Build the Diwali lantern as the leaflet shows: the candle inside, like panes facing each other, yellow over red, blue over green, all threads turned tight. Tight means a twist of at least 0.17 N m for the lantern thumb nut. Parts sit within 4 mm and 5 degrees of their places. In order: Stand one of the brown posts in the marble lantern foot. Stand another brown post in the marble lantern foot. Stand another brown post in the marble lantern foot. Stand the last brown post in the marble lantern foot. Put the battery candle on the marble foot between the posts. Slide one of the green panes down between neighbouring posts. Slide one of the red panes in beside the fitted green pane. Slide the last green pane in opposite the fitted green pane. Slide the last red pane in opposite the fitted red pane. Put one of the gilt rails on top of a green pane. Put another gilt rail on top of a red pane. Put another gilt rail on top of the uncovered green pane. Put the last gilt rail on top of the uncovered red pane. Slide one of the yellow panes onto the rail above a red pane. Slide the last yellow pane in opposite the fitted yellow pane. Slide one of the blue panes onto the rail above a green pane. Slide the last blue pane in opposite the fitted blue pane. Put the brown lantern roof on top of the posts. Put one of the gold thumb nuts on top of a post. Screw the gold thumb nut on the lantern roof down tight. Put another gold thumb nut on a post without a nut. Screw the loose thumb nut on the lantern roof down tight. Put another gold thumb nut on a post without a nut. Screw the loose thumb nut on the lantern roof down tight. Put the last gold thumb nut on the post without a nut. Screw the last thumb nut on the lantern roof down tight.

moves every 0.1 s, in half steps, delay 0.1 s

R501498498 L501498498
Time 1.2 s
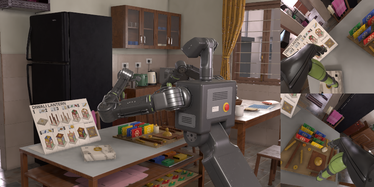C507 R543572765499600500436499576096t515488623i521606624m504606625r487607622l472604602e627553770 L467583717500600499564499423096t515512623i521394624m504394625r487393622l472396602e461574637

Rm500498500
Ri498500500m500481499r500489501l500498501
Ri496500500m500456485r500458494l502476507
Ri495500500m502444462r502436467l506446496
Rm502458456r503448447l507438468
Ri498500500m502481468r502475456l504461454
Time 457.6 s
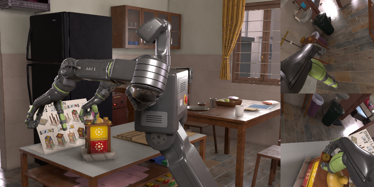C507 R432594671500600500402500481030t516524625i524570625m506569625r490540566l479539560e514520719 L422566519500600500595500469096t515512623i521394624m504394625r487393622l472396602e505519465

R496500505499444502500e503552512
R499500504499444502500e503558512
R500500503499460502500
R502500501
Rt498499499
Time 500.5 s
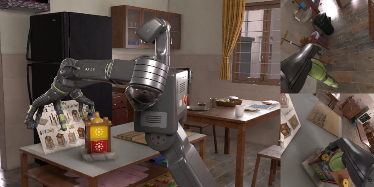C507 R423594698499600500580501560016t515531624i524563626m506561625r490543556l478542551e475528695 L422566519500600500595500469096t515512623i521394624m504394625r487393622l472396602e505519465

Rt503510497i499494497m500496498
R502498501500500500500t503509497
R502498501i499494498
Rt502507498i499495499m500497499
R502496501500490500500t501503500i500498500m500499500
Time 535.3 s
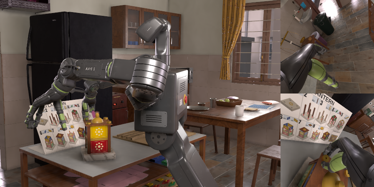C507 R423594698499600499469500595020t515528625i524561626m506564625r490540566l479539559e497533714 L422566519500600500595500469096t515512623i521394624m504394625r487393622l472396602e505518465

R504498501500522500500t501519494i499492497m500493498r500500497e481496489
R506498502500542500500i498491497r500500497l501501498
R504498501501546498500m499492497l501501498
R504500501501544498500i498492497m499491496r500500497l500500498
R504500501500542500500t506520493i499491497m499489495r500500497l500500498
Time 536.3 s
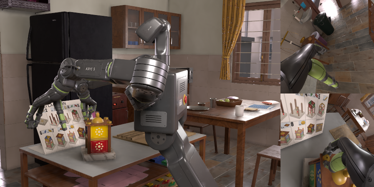C507 R423594698499600499527501596014t510533623i524558625m505564625r490541557l479541552e485531706 L422566519500600500595500469096t515512623i521394624m504394625r487393622l472396602e505519465

R506500502500512500500e493492493
R506502502500512500500t513524491m500484493r499501499
R506500499498512499500
R504498501500498500500
Rt514525491i497491496r500501500
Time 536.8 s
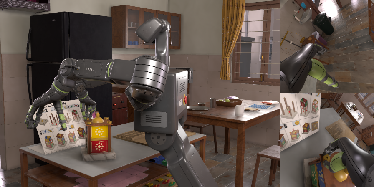C507 R423594698499600499538501592014t510533623i524558625m506564625r490542556l478542551e483530704 L422566519500600500595500469096t515512623i521394624m504394625r487393622l472396602e505519465

hold
hold
hold
hold
R503498502t510518494i498492497m500489495
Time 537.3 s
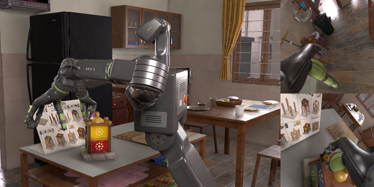C507 R423594698499600500535501594014t512532624i524559625m506564625r490543556l478542551e483530704 L422566519500600500595500469096t515512623i521394624m504394625r487393622l472396602e505519465

R503496502t503505499i499498499m500496499
R504496501t500499500i500501500m500501500
R507498500t500497500i500504500m500503500
Rt501494500i500506500m500505500
Rt503491500i500511500m500509500r500499504l500500503
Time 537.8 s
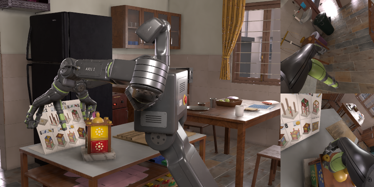C507 R423594698499600500535501594019t511530624i524561625m506566625r490543556l478542551e484530704 L422566519500600500595500469096t515512623i521394624m504394625r487393622l472396602e505519465

Rt504491500i500510500m500504500l500499504
Rt503496501i500506501r500498507l501498506
Rl500499503
R502494501i500499500r500499505
R504476501t500501500r500500502l500500502e504476498
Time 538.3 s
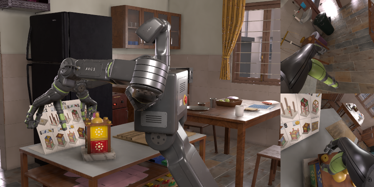C507 R424594698499600500536501593036t515521625i524572626m506572625r490540563l478540557e484530704 L422566519500600500595500469096t515512623i521394624m504394625r487393622l472396602e505519465

R507454500r500500502e506454495
R520430492e518434496
R536414484e530422497
R544404480l501499501e535422496
R546402481e539422491
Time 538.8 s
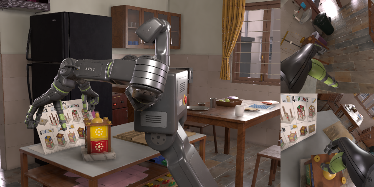C507 R428580696498600500535501594035t515522625i524571625m506572625r490540566l478540558e487517704 L422566519500600500595500469096t515512623i521394624m504394625r487393622l472396602e505519465

R543404482498500499500e539432491
R542410483e539434487
R534430487e532448486
R524452490
R512476497
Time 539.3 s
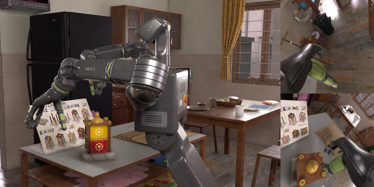C507 R438556691498600499535501594034t515522625i524571625m506572625r490540566l479539559e498499701 L422566519500600500595500469096t515512623i521394624m504394625r487393622l472396602e505519465

R504492501
hold
hold
hold
hold
